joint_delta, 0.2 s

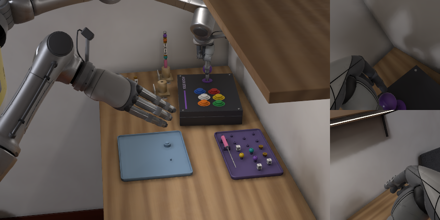R joints 20 77 18 132 -122 88 -72, 534 -350 1123, 60 45 -66, 61 -79 2, 104, tips 9 -10 133, 25 112 135, 7 113 135, -11 113 131. L joints 90 44 -111 44 -94 76 -78, 784 397 871, 1 -2 -100, -16 -99 1, 24, tips 14 -23 134, 16 -80 136, 7 -47 75, -11 -44 66. Torso joints 657. Base. Camera 487 -1433 1680, 7 88 -47, 100 -9 -2

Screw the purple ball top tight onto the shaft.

R499500502500501499500500 L473418509327542611550492t501495500i500506499m500500505r500500505 B500500500
